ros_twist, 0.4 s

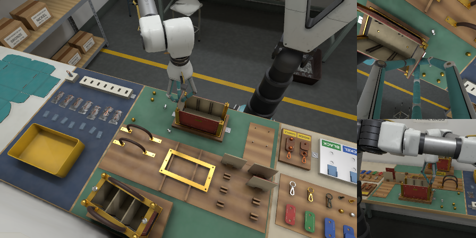R 376 -322 124, 0 -2 -100, 14 -99 2, 1, tips 0 -9 199, 6 3 198, -4 3 199. Base. Camera 773 -84 740, -44 -28 -86, -49 87 -4

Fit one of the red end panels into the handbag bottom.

twist: {linear: {x: 0.001, y: 0.000, z: -0.039}, angular: {x: 0.00, y: 0.00, z: 0.00}}
gripper: {position: 0.000}
thumb: {thumb_x: 0.000, thumb_y: -0.004, thumb_z: 0.002}
index: {index_x: 0.000, index_y: 0.000, index_z: 0.000}
middle: {middle_x: -0.002, middle_y: 0.004, middle_z: 0.002}
cmd_vel: {linear: {x: 0.000, y: 0.000}, angular: {z: 0.000}}
